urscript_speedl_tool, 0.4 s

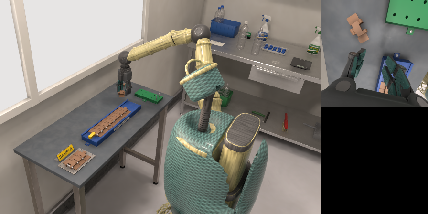R -154 1011 1699, -1 100 -2, 80 0 -59, 56. Base. Camera 1100, 5 55 83, 100 -9 0

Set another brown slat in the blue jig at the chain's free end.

speedl(in_tool([0.080, -0.113, 0.008, 0.01, 0.03, 1.12]), a=5)
rq_move(128)
set_base([0.000, 0.000, 0.000])
